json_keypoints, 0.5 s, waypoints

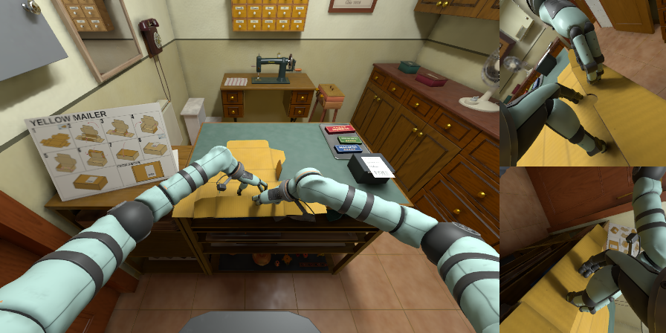R 475 -60 41, 45 1 -89, -5 100 -1, 39, tips 13 14 105, 18 65 105, 4 66 104. L 531 -9 13, 1 -2 -100, -4 100 -2, 81, tips 12 7 102, 18 -88 105, 3 -89 105. Base. Head 0 40. Camera 108 0 567, 72 0 -70, 0 -100 0
{"right": {"points": [420.9, -61.7, 148.4, 476.1, -89.9, 41.5, 473.3, -30.7, 40.9], "thumb": [12.8, 13.7, 104.7], "index": [17.8, 65.1, 105.5], "middle": [3.9, 66.0, 104.2]}, "left": {"points": [530.3, -6.4, 133.0, 529.1, 40.9, 11.8, 533.6, -59.6, 14.3], "thumb": [12.2, 7.4, 102.4], "index": [17.9, -87.5, 104.8], "middle": [2.7, -88.8, 104.9]}, "base": [0.0, 0.0, 0.000], "head": [-0.002, 0.698]}

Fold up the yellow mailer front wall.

{"right": {"points": [436.6, -64.1, 127.0, 488.3, -96.1, 19.3, 486.1, -35.9, 17.2], "thumb": [12.7, 12.8, 104.7], "index": [17.9, 64.9, 105.5], "middle": [3.5, 67.2, 106.5]}, "left": {"points": [530.8, -4.6, 122.0, 528.9, 42.5, 0.9, 533.3, -57.4, 3.3], "thumb": [14.0, 5.8, 103.2], "index": [18.0, -88.9, 104.0], "middle": [3.9, -87.0, 106.9]}, "base": [-0.2, 0.0, 0.000], "head": [0.000, 0.697]}
